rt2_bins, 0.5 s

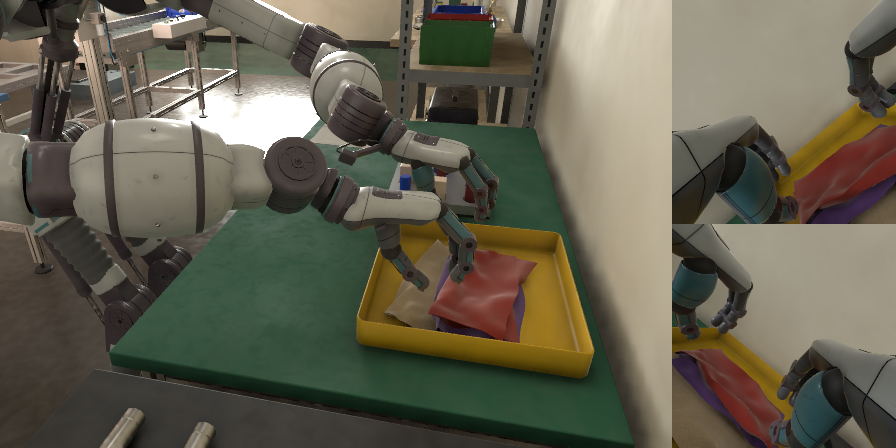R 835 -384 890, 45 1 -89, 88 16 45, 30, tips 22 33 153, 30 83 155, 6 83 154. L 870 -198 896, 45 0 -89, -88 16 -45, 30, tips 21 -33 153, 30 -83 155, 6 -84 155. Base. Camera 840 -1034 1303, -20 86 -47, 97 23 0

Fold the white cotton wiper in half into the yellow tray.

0 120 132 149 127 131 126 171 128 124 128 128 132 128 128 131 128 113 134 145 128 131 129 170 128 132 128 128 124 128 128 125 128 128 128 128
